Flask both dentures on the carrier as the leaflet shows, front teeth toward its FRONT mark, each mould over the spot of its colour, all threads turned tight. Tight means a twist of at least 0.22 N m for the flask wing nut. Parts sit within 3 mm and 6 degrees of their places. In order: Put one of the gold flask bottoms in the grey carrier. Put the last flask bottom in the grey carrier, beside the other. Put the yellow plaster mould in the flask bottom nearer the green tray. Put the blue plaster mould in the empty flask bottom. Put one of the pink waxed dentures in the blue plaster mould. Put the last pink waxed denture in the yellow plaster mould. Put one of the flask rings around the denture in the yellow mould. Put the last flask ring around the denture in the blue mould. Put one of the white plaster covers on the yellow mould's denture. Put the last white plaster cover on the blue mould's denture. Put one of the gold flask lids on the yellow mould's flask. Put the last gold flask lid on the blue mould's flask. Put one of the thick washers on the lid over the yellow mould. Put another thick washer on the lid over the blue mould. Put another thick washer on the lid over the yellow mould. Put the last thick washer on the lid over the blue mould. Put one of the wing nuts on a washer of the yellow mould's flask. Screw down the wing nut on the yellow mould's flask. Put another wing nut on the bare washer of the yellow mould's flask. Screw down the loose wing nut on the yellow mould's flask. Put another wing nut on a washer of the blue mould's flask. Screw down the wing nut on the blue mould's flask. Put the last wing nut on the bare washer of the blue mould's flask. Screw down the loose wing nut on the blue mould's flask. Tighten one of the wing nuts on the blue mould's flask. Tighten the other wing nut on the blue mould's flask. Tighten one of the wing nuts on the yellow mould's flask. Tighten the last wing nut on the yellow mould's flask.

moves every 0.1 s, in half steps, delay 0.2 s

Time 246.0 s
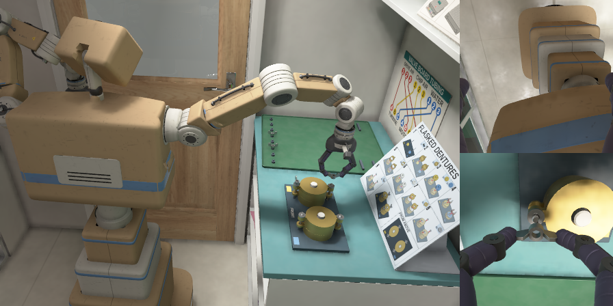C535 R596687502500600500400500506034t500474645i500525646e539606491 L380677547500600500600500494126t500575646i500426647e326595560

R499522498
R497508497
hold
hold
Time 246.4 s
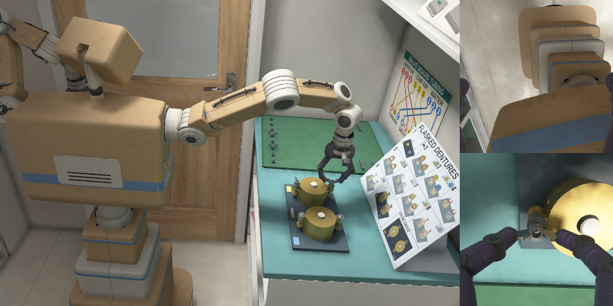C535 R596693502500600500400500506034t500474645i500525646e540609489 L380677547500600500600500494126t500575646i500426647e326595560

Rt500510498i500486496
Rt500503499i500495499
Rt500499500i500501500
Rt500497500i500503500
Rt500496500i500505500
Rt500494500i500507500
Rt500496500i500505500
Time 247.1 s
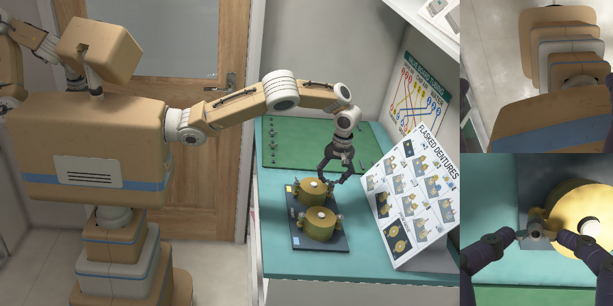C535 R596694502500600500400500506039t500471646i500527646e540609489 L380677547500600500600500494126t500575646i500426647e326595560

hold
R501498502
R516498520
R534496535
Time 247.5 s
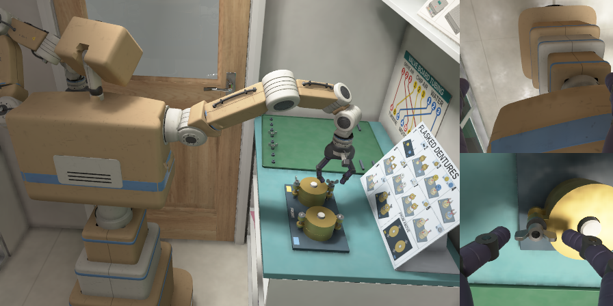C535 R596694502500600500400500506049t500467646i500532646e540609489 L380677547500600500600500494126t500575646i500426647e326595560

R547498526
R551498502500500500500
R545498478
R530496462
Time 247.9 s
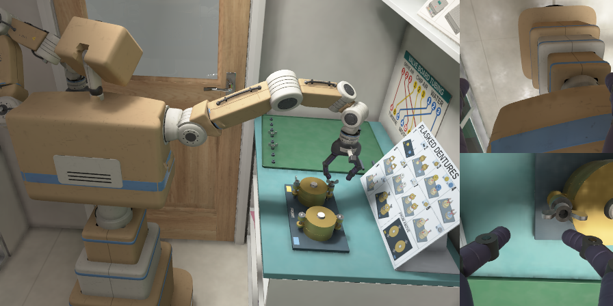C535 R604694507500600500400500506049t500467646i500533646e544613498 L380677548500600500600500494126t500575646i500426647e326595560

R508496452
R487496451
R468496461
R454500478
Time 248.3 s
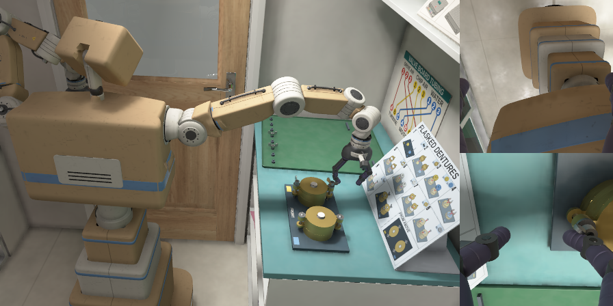C535 R608693499500600500400500506049t500467646i500532646e547619500 L380677548500600500600500494126t500575646i500426647e325595559

R450500502i500504501
R455498524
R475496541i500506501
R499496547i500505501
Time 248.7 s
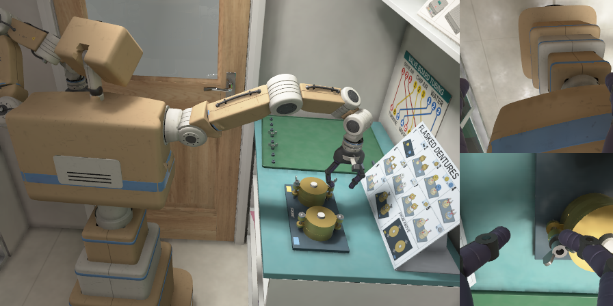C535 R601694498500600500400500506046t500467646i500530646e544613492 L380677547500600500600500494126t500575646i500426647e326595560

R521498540
R537498524
R543500501
R540498479i500496499
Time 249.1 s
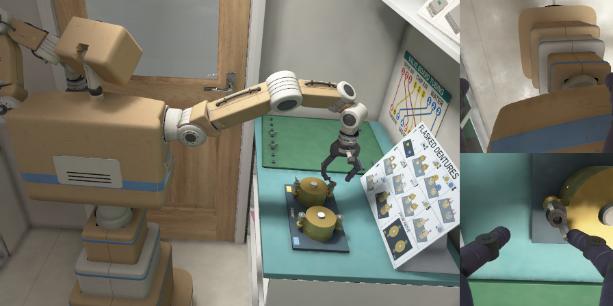C535 R602694506500600500400500506054t500467646i500538647e544613496 L380677548500600500600500494126t500575646i500426647e326595560

R524498461i500494499
R506498450i500493499
R483496452i500493499
R465496460i500494500
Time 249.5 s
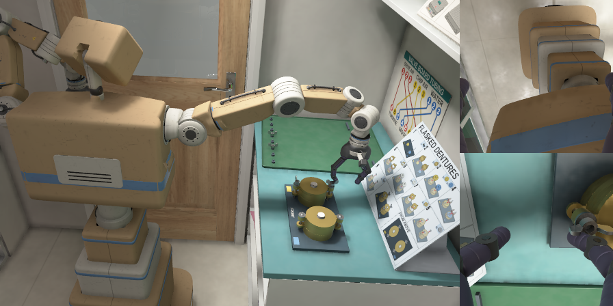C535 R609694501499600500400499506053t500467646i500536647e548620501 L380677548500600500600500494126t500575646i500426647e326595559

R453498482i500497500
R451498506i500502501
R462498530i500505501
R479496544i500506501
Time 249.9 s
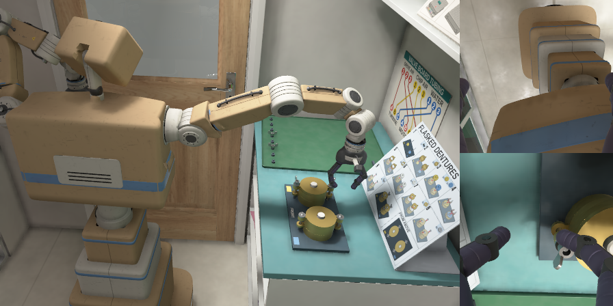C535 R602694497500600500400500506043t500467646i500527646e545615493 L380677547500600500600500494126t500575646i500426647e326595559

R503496544i500506501
R523498539i500506501
R539500518
R544500497
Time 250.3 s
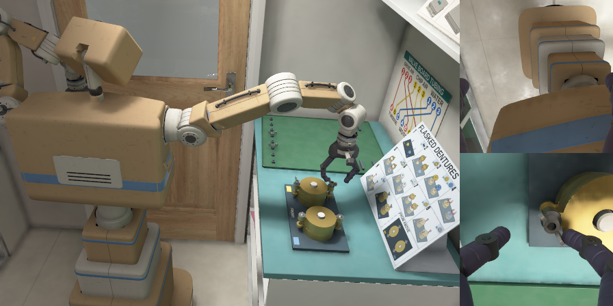C535 R600694505500600500400500506050t500467646i500534647e543613493 L380677548500600500600500494126t500575646i500426647e326595560

R537498474i500497499
R525496457i500495499e515536508
R502496451i500494499
R481498452i500493499
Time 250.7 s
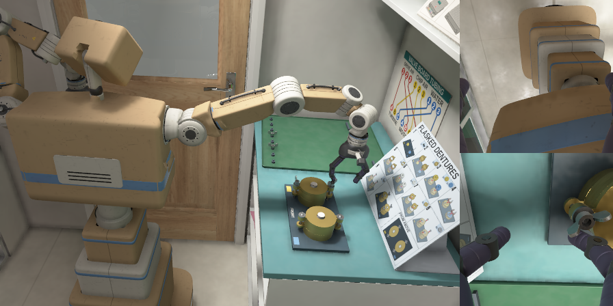C535 R608694504499600500400499506055t500467646i500539647e547620503 L380677548500600500600500494126t500575646i500426647e326595560

R461496466
R448498485i500498500
R450498512i500502501
R463498532i500504501
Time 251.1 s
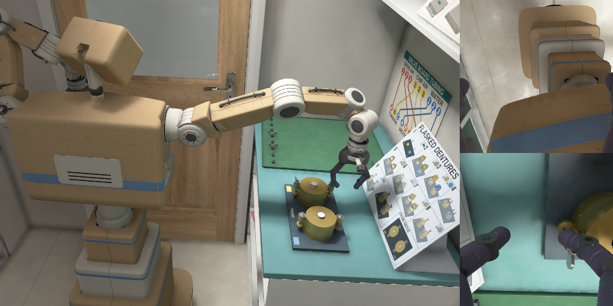C535 R605694497500600500400500506044t500467646i500528645e547619497 L380677547500600500600500494126t500575646i500426647e325595559

R485498544i500505501
R507498545i500505501
R529498534i500505501
R541498518
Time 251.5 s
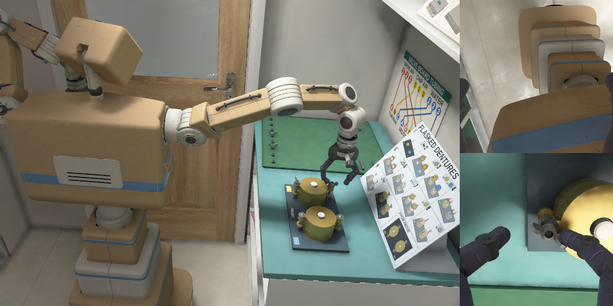C535 R600694504500600500400500506049t500467646i500533647e545615493 L380677547500600500600500494126t500575646i500426647e326596560

R543498492
R536498470i500497499
R518496453i500495499
R499498448i500494499
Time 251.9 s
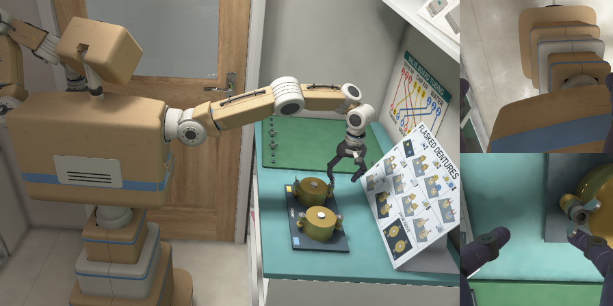C535 R607695506499600500400499506055t500467646i500538647e548620503 L380677548500600500600500494126t500575646i500426647e326595560

R476498457i500494499
R458498469i500495500
R449498491
R451498516i500503501
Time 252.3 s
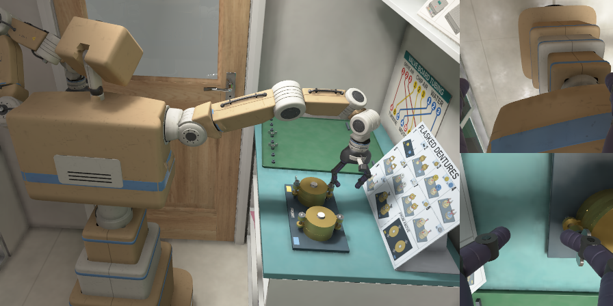C535 R607695497500600500400500506046t500467646i500529646e548621499 L380677547500600500600500494126t500575646i500426647e325595559

R466496537i500505501
R486498546i500505501
R512498542i500506501e510504550
R531498533e515514565
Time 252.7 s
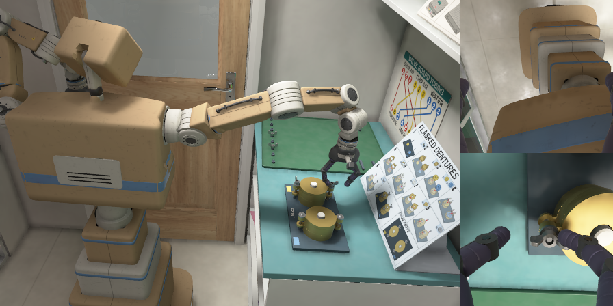C535 R599695501500600500400500506046t500467646i500529646e544616489 L380677547500600500600500494126t500575646i500426647e326596560

R543498511
R545498486
R533498465i500496499
R517498455i500495499
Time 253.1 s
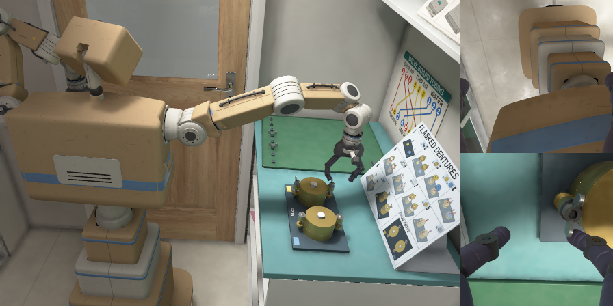C535 R606695507499600500400499506054t500467646i500538647e547618501 L380677548500600500600500494126t500575646i500426647e326595560

R506496467i500494499
Ri500494499
Ri500495499
Ri500497500
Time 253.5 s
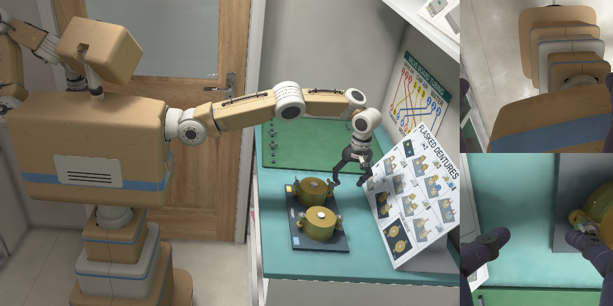C535 R610695501500600500400500506050t500467646i500534646e549624503 L380677547500600500600500494126t500575646i500426647e326595559

R495494497t500499500i500500501
R494474499i500501501
R493452504i500503500
R484448531i500503500
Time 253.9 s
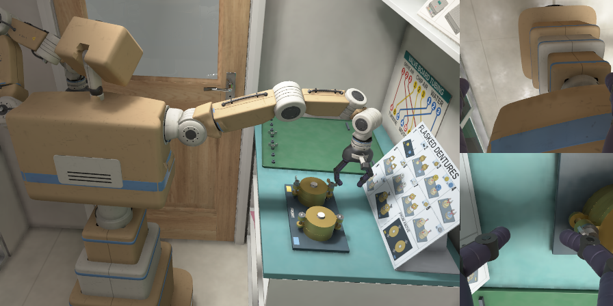C535 R610693500500600500400500506048t500466646i500531647e549623503 L380677547500600500600500494126t500575646i500426647e326595560

R472460561
R465478584
R460494593
R460504595
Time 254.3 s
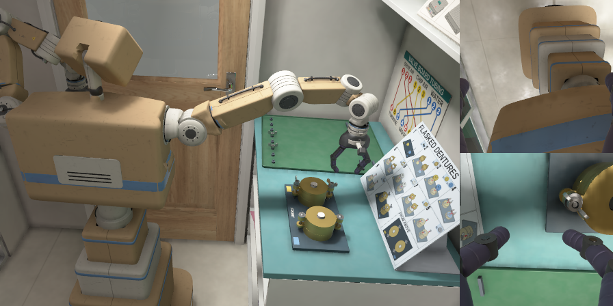C535 R606685509500600500400500506051t500466646i500533646e546617506 L380677547500600500600500494126t500575646i500426647e326595560

R460510595
R460516595
R460518595
R461518591502502500500
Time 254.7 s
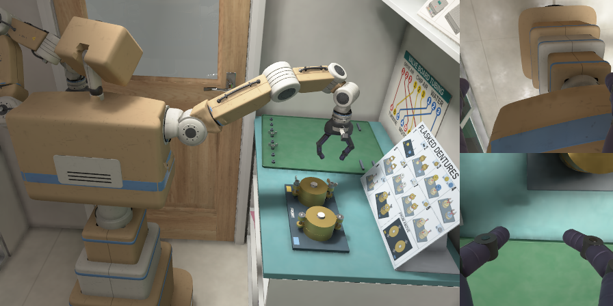C535 R598687529500600499400500506051t500466646i500534647e543612510 L380677547500600500600500494126t500575646i500426647e326595560

R460518593
R462520594
R462520594
R460520593
